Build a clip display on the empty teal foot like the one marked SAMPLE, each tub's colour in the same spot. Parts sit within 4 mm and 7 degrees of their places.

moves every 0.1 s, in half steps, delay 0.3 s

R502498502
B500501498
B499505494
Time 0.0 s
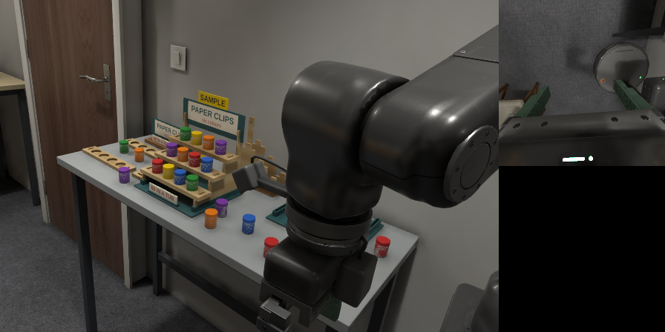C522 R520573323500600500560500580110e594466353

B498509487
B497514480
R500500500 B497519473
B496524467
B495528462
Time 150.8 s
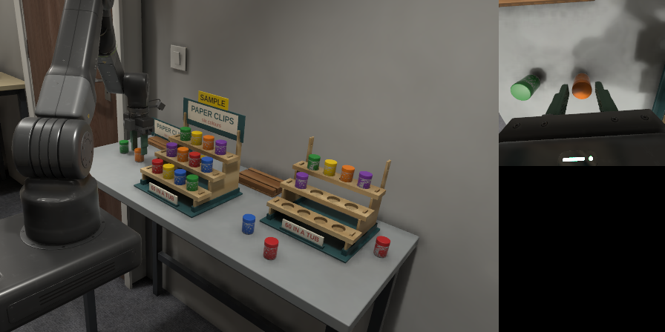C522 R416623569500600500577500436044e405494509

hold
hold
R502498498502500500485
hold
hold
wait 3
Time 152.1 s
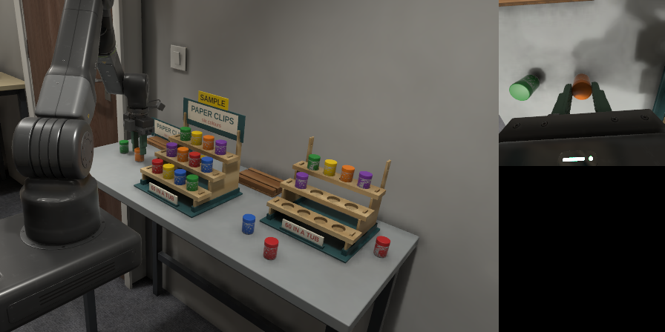C522 R416620568500600500577500436032e405491506

R541420433
R549432424
R555442419
R561450418
R565456418
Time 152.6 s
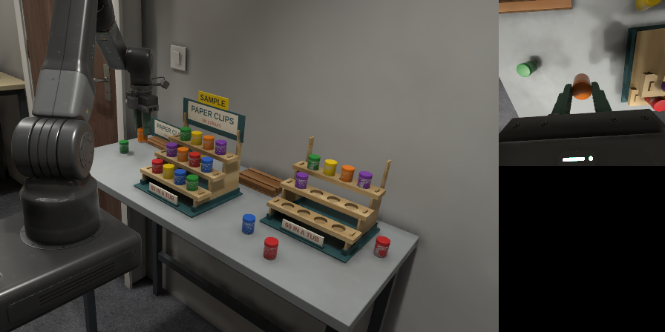C522 R423600558500600501577500436032e409478490

R568462417
R571468419
R575472420
R580474423
R584478427
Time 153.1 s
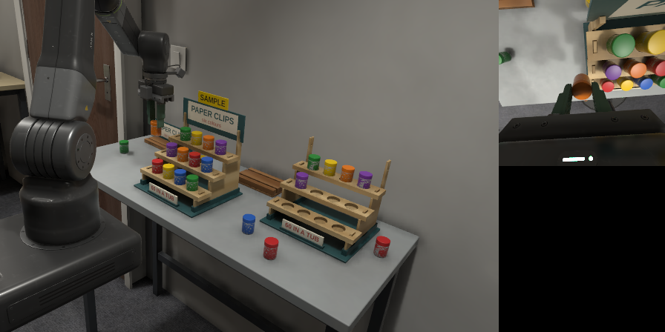C522 R441586534500600501577501436032e417467466

R586482428
R589484432
R592488436
R596490439
R599492443
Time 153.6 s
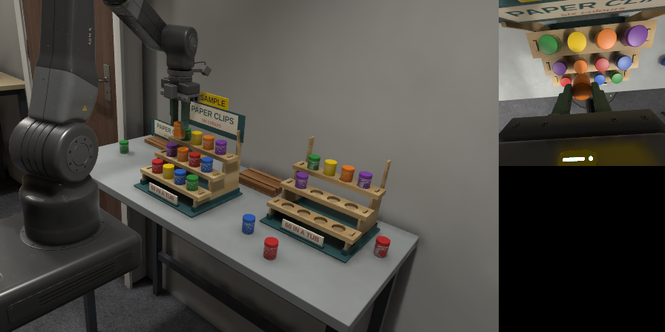C522 R461580516500600501577501436032e421464455

R601494448
R602496452
R605500456
R607502460
R608504466
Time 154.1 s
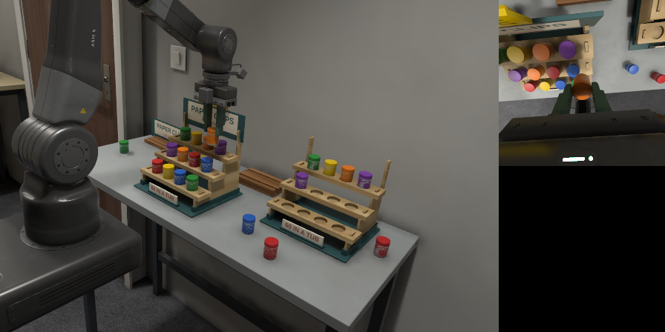C522 R486578500500600501577501436032e428464452

R609506470
R609510472
R610514476
R608518480
R607522482500498498500
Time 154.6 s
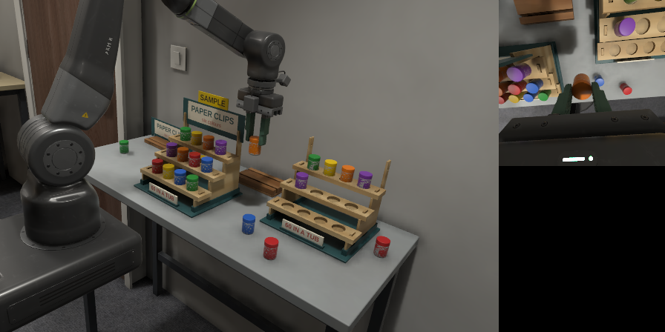C522 R515578489500600501577501436032e445469456

R601532487
R596544490
R574554493
R540558498
R514544500
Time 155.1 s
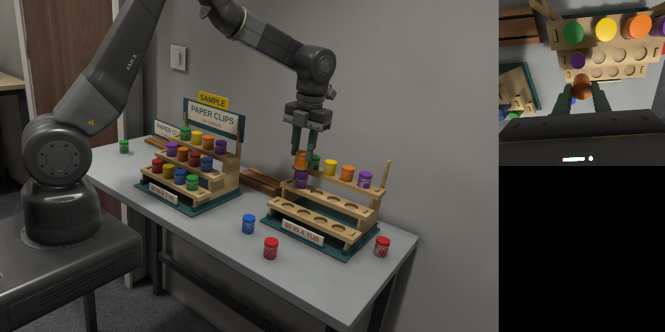C522 R547586484500600500578500437032e471484462

R500520500
hold
R496498501
hold
hold
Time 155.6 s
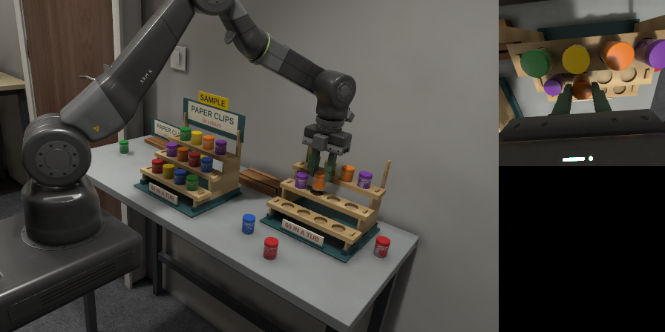C522 R556597483500600500578500437032e478490464

hold
R494498503
hold
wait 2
R498500500
R496504499
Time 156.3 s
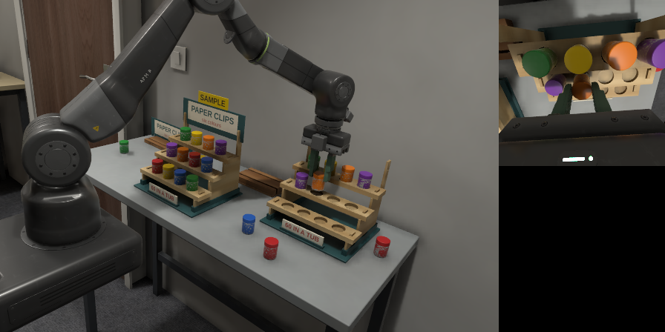C522 R555597483500600500578500437032e478490464

R496508499
R498508498
R498508498498500502500
R496508499
R498510500
R498508500
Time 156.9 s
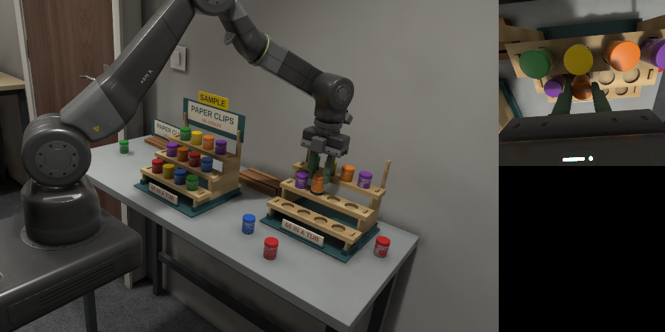C522 R555598483500600500578500437032e478490464

R498506500
hold
hold
hold
R496498501500500498510
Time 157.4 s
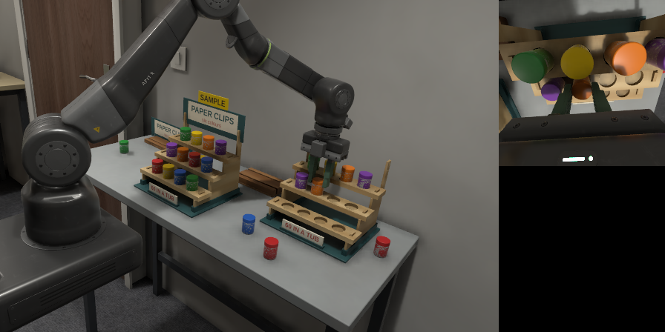C522 R555601483499600500578500437032e480492465

R496498501500500498508
hold
R498498498
hold
hold
R498484500
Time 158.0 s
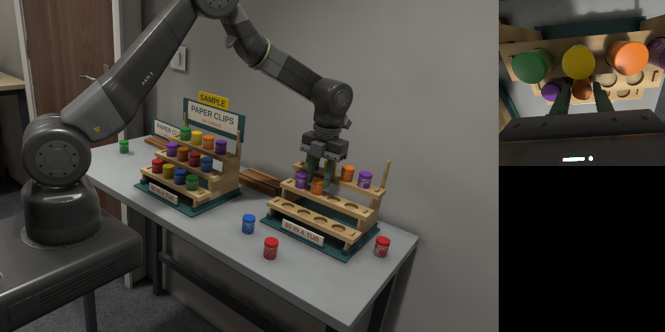C522 R555601483500600500578500437042e480492465

R498456500
R491438493
R481446479
R467470458
R452502436
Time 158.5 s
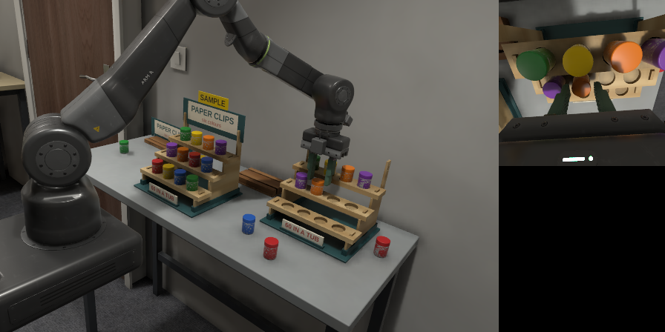C522 R555597483500600500578500437040e478490464

R442524422
R437538418
R438544422
R440550424
R442552426
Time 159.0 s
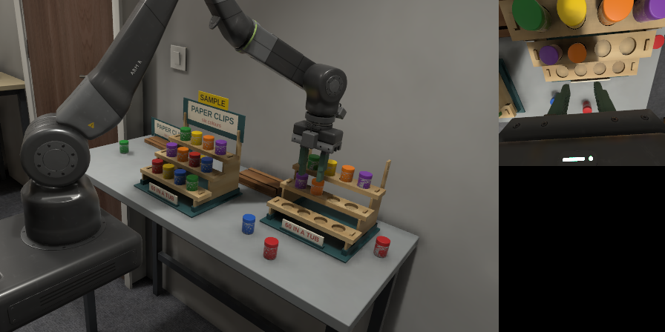C522 R546593470500600500578500437040e470482456

R444556425500502500500
R450554435
R460550451500500500500
R473536470
R486518486
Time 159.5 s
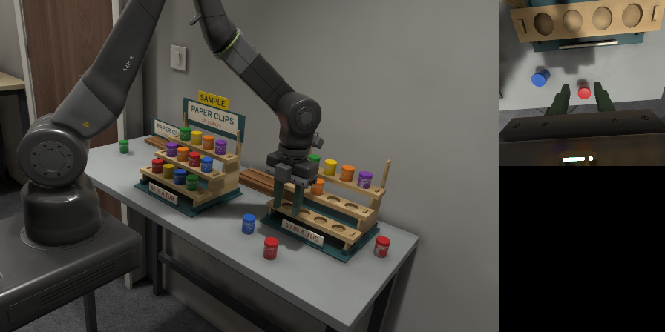C522 R530607450500600500577500437040e469479448

R495502497
hold
hold
R498516500500500500504
R498534500
R498538500
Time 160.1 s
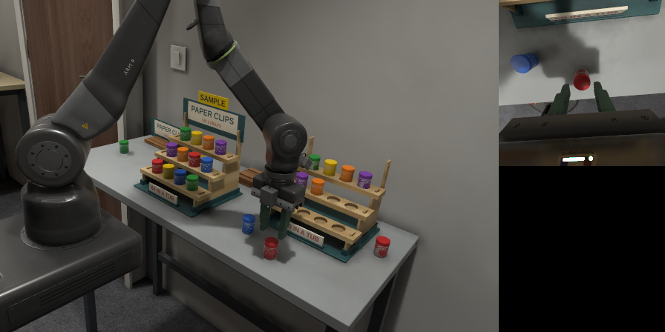C522 R524615442500600500577500437040e472480446

R498532500
R498518500500500500500
hold
R498498500
hold
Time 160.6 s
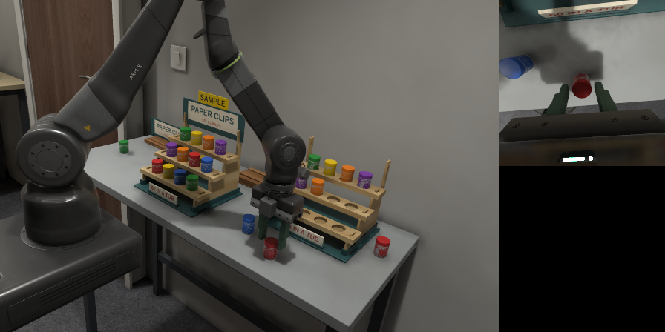C522 R524623442500600500577500437044e477484447

hold
hold
R498498500500500500485
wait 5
R498484500
R503458504500500500497
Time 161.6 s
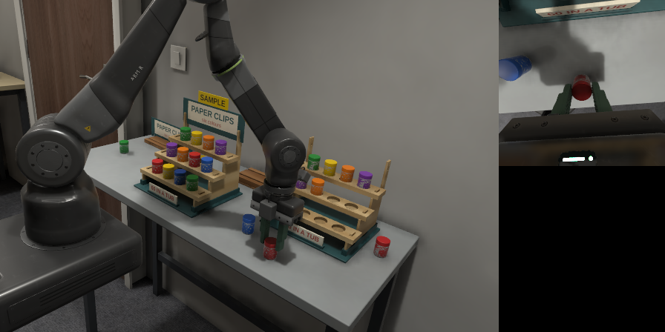C522 R525623442499600500577501437032e478485447

R515434516500500500497
R533426531500500500497
R551430543500500500497
R560438550500500500497
R565444555500500500497
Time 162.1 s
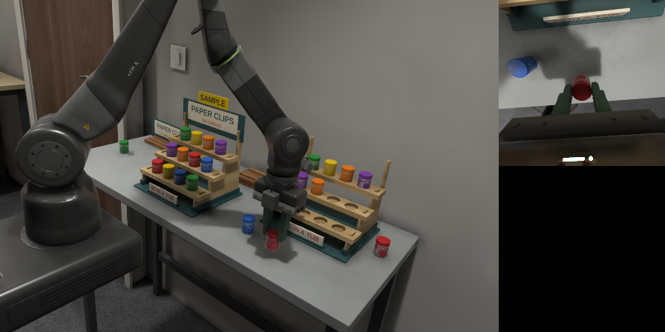C522 R527613444499600500577501437032e471480447

R567450559500500498497
R570456560500500498497
R570462560500500500497
R572470562502500500497
R572482562502500500497
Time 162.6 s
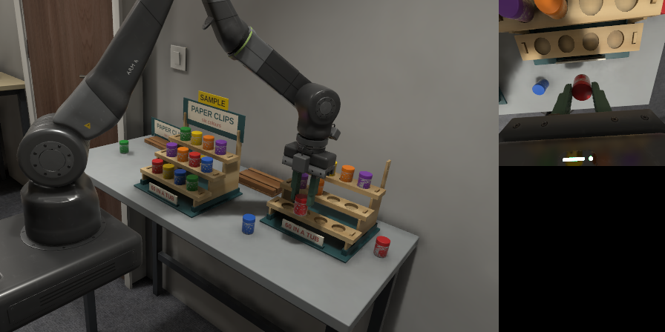C522 R543599457500600500577500437032e472481451

R560498552
R540518537500500498497
R519522517
R505512505
R500502500500500500497
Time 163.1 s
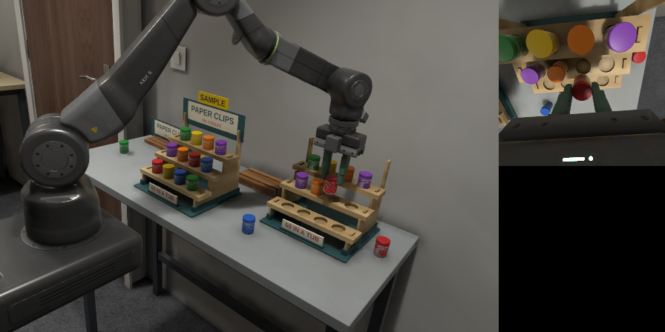C522 R562593473499600500577501437032e482491459

R498498500500500500497
R498498500500500500497
R496500499500498500497
R496504499500498498497
R496508499500500498497
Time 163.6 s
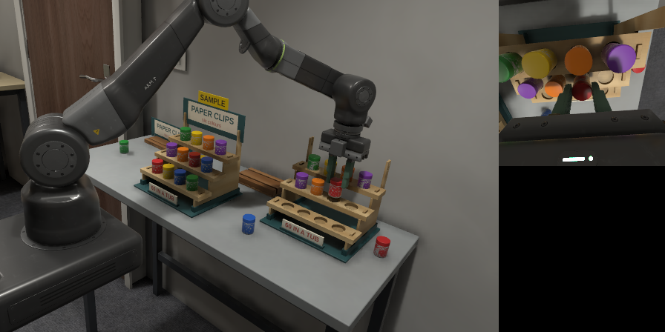C522 R565597476500600500577500437032e485495461

R496508501
R498508500
R498508500
R498508498500500500497
R496508499500500500497
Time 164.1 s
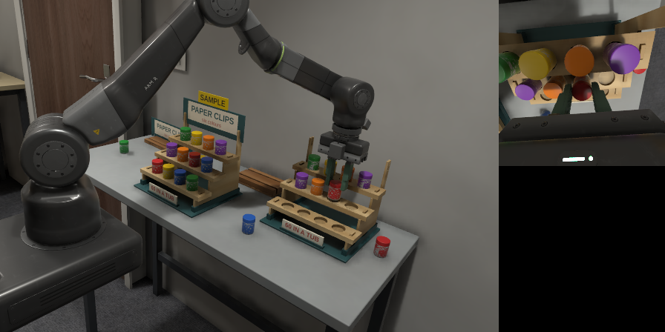C522 R565599476500600500578500437032e485495461

R496506501502500500497
R498502500502500500497
hold
hold
R498496500500500500497
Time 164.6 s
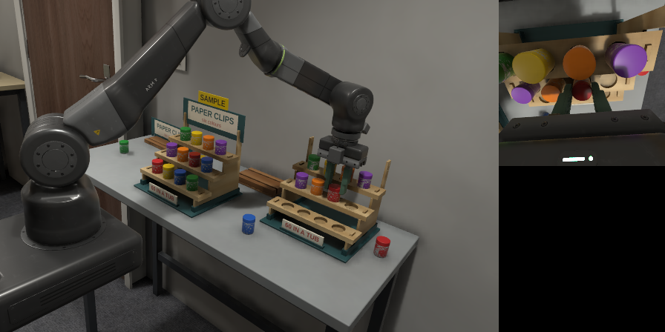C522 R565601476500600500578500437032e486496461

R496496501500500500497
R496498501500500500510
R498498500500500498508
hold
hold
hold
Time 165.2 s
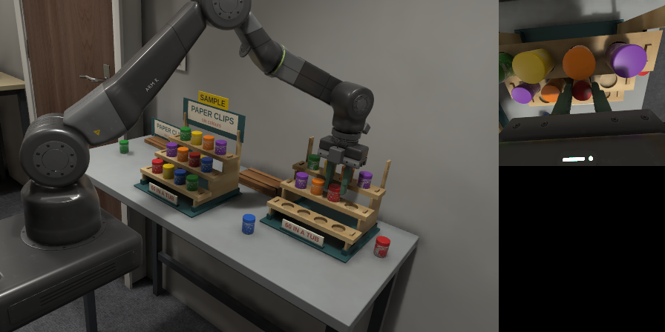C522 R565601476500600500578500437032e486496461

hold
R496482499
R496450499
R486436498
R465448495
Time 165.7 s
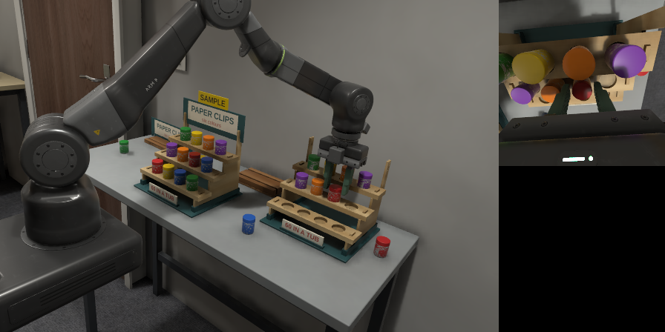C522 R565601476500600500578500437040e486496461

R438476491
R411504487
R397526485
R394538483
R398544483
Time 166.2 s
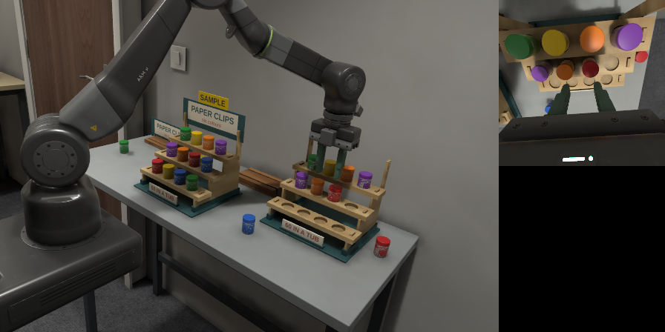C522 R556590474501600500578500437040e477487459

R401548485
R401552485
R403556484
R415556486
R436552489500502502500
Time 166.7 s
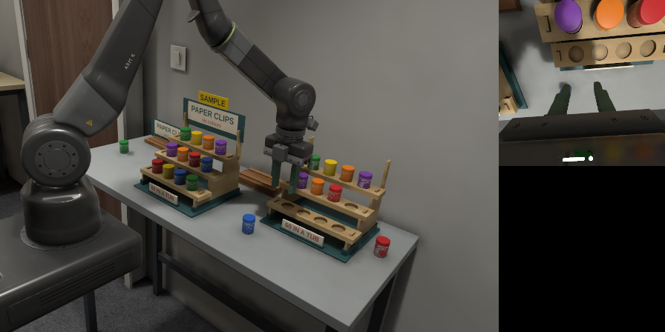C522 R528602470501600500578500437040e465478457

R461536494
R484516498
hold
hold
hold
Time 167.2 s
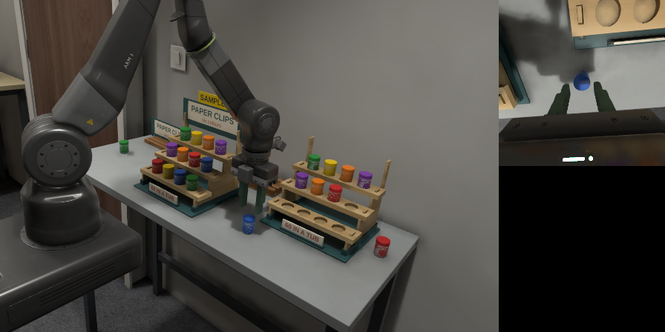C522 R511615467500600500577500436040e463478459

hold
R498516498500500500504
R497532496498498500500
R497538496
R498532498
R498518500
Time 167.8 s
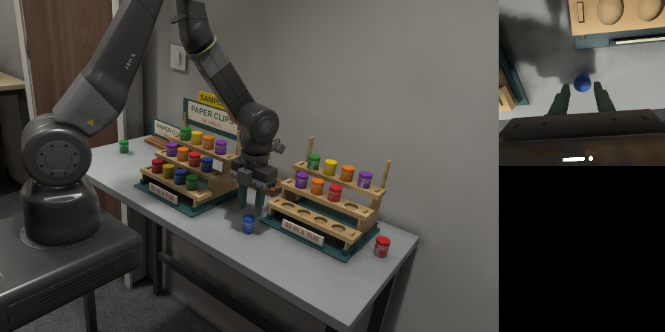C522 R511618467500600500577500437041e464479460

R498506500
hold
R498498498
hold
hold
hold
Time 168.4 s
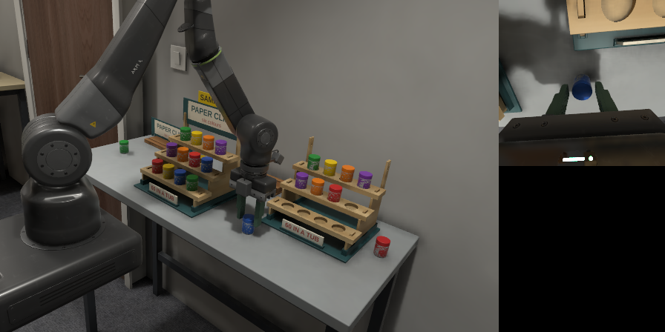C522 R511623467500600500578500437044e469483463

R498498498
hold
hold
hold
R498498500500500500485
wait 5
R502484498500500498497
R506458497500500498497
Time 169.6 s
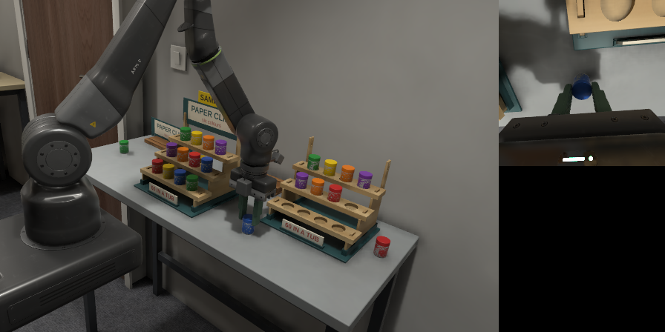C522 R511623467499600499578500437032e469482462

R521438493500500500497
R547430489500500500497
R569434486500500500497
R581442484
R587450485
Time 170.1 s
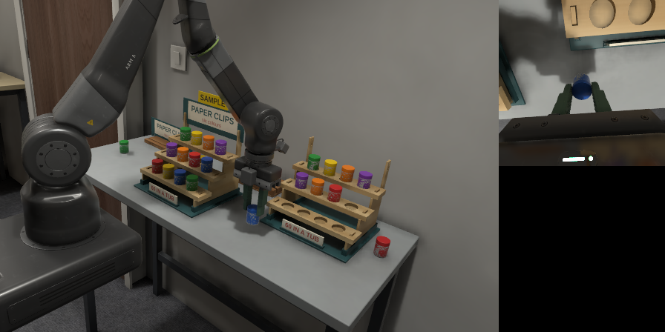C522 R515614466500600499578500437032e464479459

R589456487
R591462488
R594466490
R596468496
R597472500
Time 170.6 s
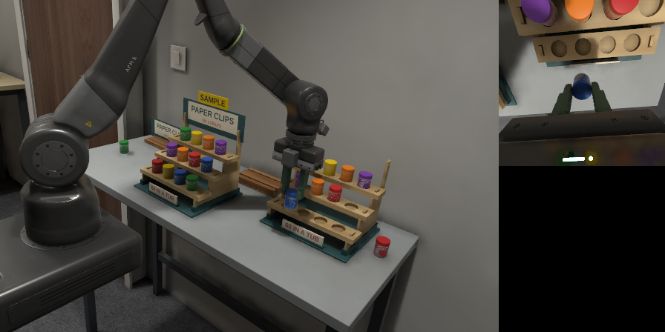C522 R538600462500600499578500437032e468479454

R595482510
R592490521
R575504527
R549520527
R523522521
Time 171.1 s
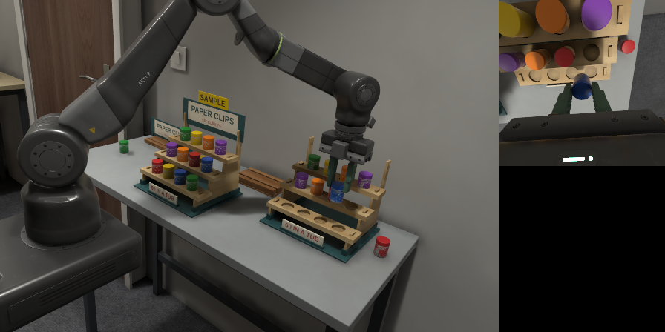C522 R565593463499600499578500437032e482490454

R507510509
hold
hold
R496500499
R496504499502500500500
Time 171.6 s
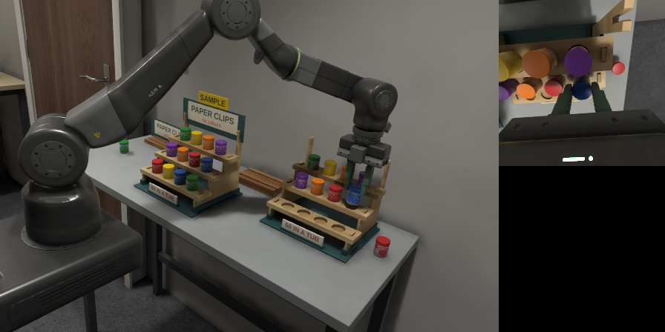C522 R575597467500600499578500437032e491500457

R496508499
R496508499
R496508501
R496508501
R496510501
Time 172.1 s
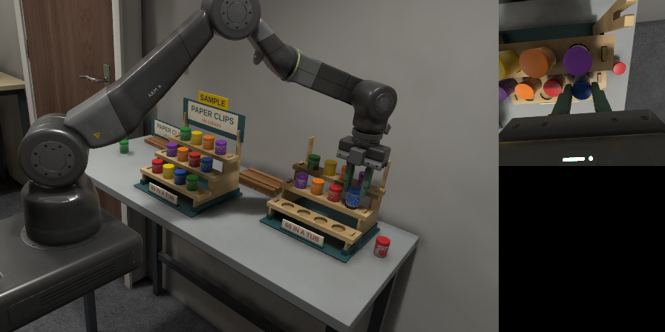C522 R575598467500600500578500437032e491500457

R498508500
R498506500
hold
hold
hold
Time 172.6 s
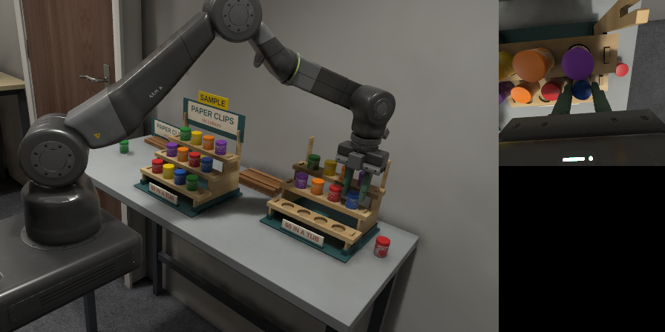C522 R575601467500600500578500437032e492501458

R498496498500502500510
R498496498500500500508
R498498500500500500500
hold
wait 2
R496484499
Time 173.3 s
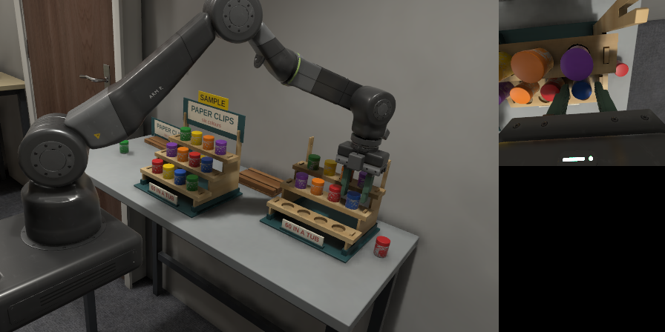C522 R575601467500600500577500437042e492501458

R496458499
R505444493502496498500
R518448483504490497500
R536468468506486497500
R552494456507482495500
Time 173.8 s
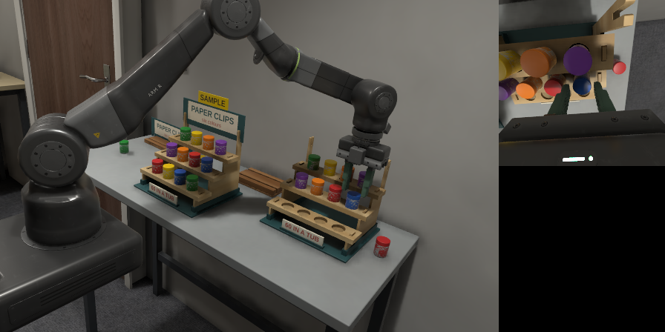C522 R575596467500600500578500437040e491500457

R557524451509480493500
R554550456509478493500
R541568466509476495500
R529580477511476494500
R516576487509480495500
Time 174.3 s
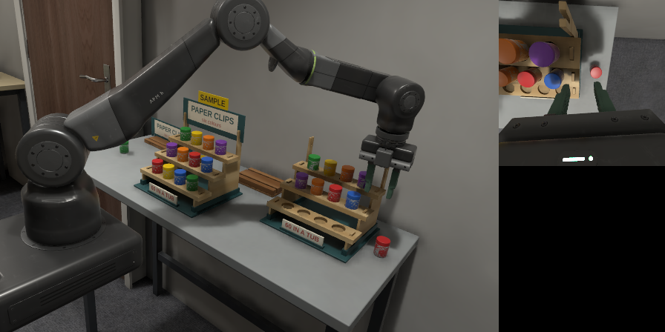C522 R587594457504600507586500450040e496504451

R505564493507486495500
R500542498506492497500
hold
R498502500
hold
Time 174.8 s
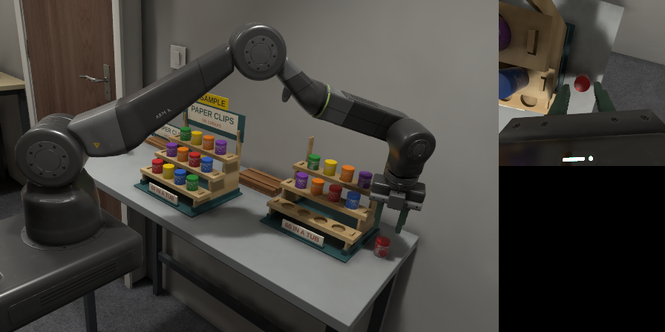C522 R593614453506599516594500466040e505516446

hold
hold
R496514499498500498504
R494532499
R496538499
R498530498
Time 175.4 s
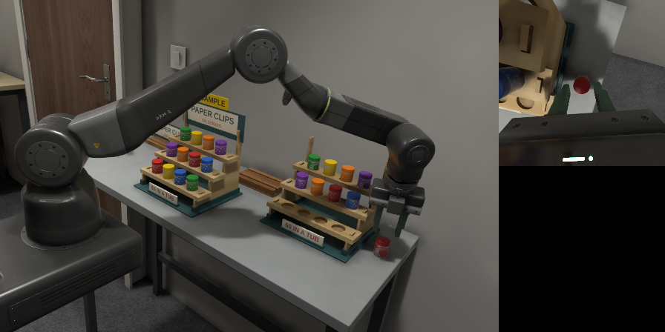C522 R593616452506598516594500467040e506518446

R498516500
R496504501
hold
hold
hold
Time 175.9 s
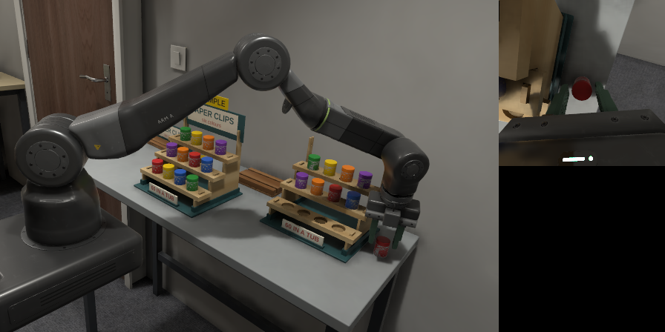C522 R593623452506599516594500467044e507521447

hold
R498498500500498500485
hold
R498498500500500500500
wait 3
R498480498500502500496
